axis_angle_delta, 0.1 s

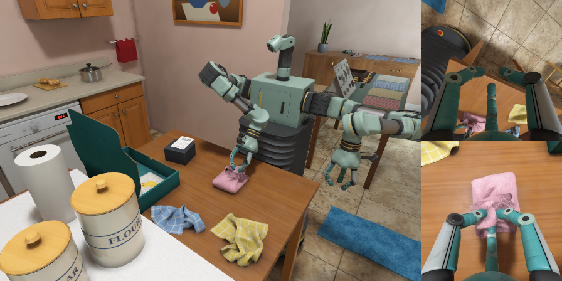R 445 17 61, 59 -5 -80, -46 -84 -29, 16, tips 0 -18 146, 15 8 146, -12 7 146. L 373 400 120, 0 0 -100, 51 86 0, 30, tips 0 23 146, 20 -12 146, -20 -12 147. Base. Camera 1215 463 710, -69 -53 -50, -61 80 -1

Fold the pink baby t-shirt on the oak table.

right position: 0.2 -0.2 1.9; rotation: 0.04 0.99 0.13 9.9; gripper: 1.5; thumb: 0.0 0.1 -0.1; index: 0.0 0.0 0.0; middle: 0.1 -0.1 -0.1
left position: 0.0 0.0 0.0; gripper: 3.0; thumb: 0.0 0.0 0.0; index: -0.1 0.0 0.1; middle: 0.0 0.1 0.0
base: 0.0 0.0 0.0
